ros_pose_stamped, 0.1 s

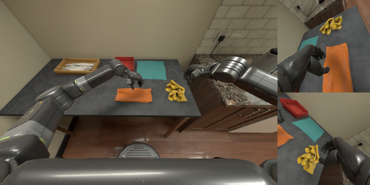R 456 -288 202, 14 2 -99, 98 13 14, 22, tips 15 29 124, 21 65 125, 4 65 125, -13 65 122, -28 67 109. L 502 14 90, 0 0 -100, -47 88 1, 38, tips 15 -21 125, 21 -73 125, 4 -74 125, -13 -73 121, -28 -75 109. Base. Head 0 53. Camera 68 -2 593, 60 0 -80, 0 -100 0
right_pose: {position: {x: 0.4559, y: -0.2884, z: 0.2025}, orientation: {x: 0.658, y: 0.750, z: 0.053, w: 0.046}}
right_gripper: {position: 0.0216}
right_thumb: {thumb_x: 0.0148, thumb_y: 0.0286, thumb_z: 0.1243}
right_index: {index_x: 0.0214, index_y: 0.0652, index_z: 0.1250}
right_middle: {middle_x: 0.0040, middle_y: 0.0651, middle_z: 0.1253}
right_ring: {ring_x: -0.0127, ring_y: 0.0650, ring_z: 0.1218}
right_little: {little_x: -0.0276, little_y: 0.0673, little_z: 0.1089}
left_pose: {position: {x: 0.5018, y: 0.0135, z: 0.0898}, orientation: {x: 0.240, y: -0.971, z: -0.003, w: 0.001}}
left_gripper: {position: 0.0375}
left_thumb: {thumb_x: 0.0152, thumb_y: -0.0207, thumb_z: 0.1249}
left_index: {index_x: 0.0209, index_y: -0.0728, index_z: 0.1255}
left_middle: {middle_x: 0.0039, middle_y: -0.0735, middle_z: 0.1251}
left_ring: {ring_x: -0.0125, ring_y: -0.0734, ring_z: 0.1214}
left_little: {little_x: -0.0276, little_y: -0.0753, little_z: 0.1094}
base: {forward: 0.0000, left: 0.0000, turn_left: 0.000}
head: {pan: 0.000, tilt: 0.918}

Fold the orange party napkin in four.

right_pose: {position: {x: 0.4559, y: -0.2886, z: 0.2024}, orientation: {x: 0.658, y: 0.750, z: 0.053, w: 0.046}}
right_gripper: {position: 0.0217}
right_thumb: {thumb_x: 0.0146, thumb_y: 0.0287, thumb_z: 0.1243}
right_index: {index_x: 0.0210, index_y: 0.0659, index_z: 0.1255}
right_middle: {middle_x: 0.0041, middle_y: 0.0651, middle_z: 0.1253}
right_ring: {ring_x: -0.0127, ring_y: 0.0646, ring_z: 0.1219}
right_little: {little_x: -0.0275, little_y: 0.0674, little_z: 0.1089}
left_pose: {position: {x: 0.4978, y: -0.0149, z: 0.0799}, orientation: {x: 0.156, y: -0.988, z: 0.001, w: 0.000}}
left_gripper: {position: 0.0377}
left_thumb: {thumb_x: 0.0151, thumb_y: -0.0208, thumb_z: 0.1248}
left_index: {index_x: 0.0209, index_y: -0.0727, index_z: 0.1255}
left_middle: {middle_x: 0.0045, middle_y: -0.0733, middle_z: 0.1257}
left_ring: {ring_x: -0.0126, ring_y: -0.0732, ring_z: 0.1221}
left_little: {little_x: -0.0277, little_y: -0.0758, little_z: 0.1097}
